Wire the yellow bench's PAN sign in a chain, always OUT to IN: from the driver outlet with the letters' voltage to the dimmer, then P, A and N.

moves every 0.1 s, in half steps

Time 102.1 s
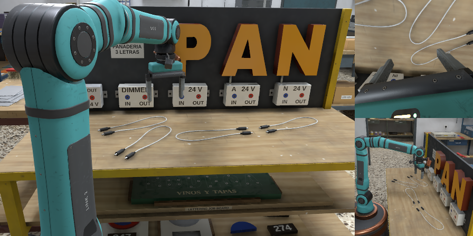C521 R489582507500600500407500463110

R499498498500500500495
R495498496500504500500
R488498491500512500486
R479498485499522498500
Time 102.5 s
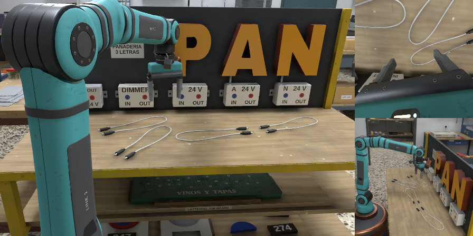C521 R488582507500600500406500466095

R472500479499534498495
R469502478497538500500
R473502480497534500500
R479500485498524501500
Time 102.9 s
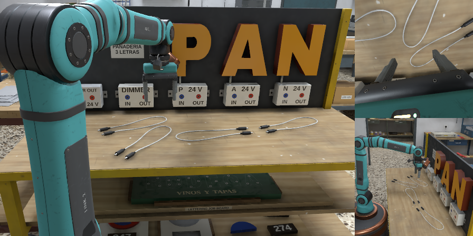C521 R484582504500600498401500484090

R488498491500514500500
hold
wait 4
R498496497
R496494495
